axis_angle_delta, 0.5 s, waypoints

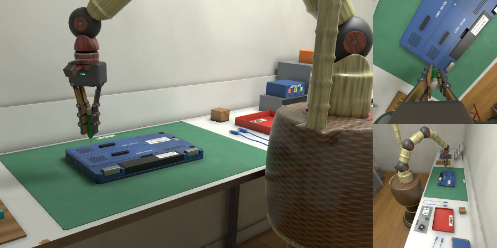R 473 512 144, 0 -1 -100, -81 -59 1, 13. Base. Camera -498 965 448, 74 -61 -27, -63 -78 2

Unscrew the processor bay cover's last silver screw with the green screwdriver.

position: -0.4 0.4 -1.1; gripper: 0.0
base: 0.0 0.0 0.0
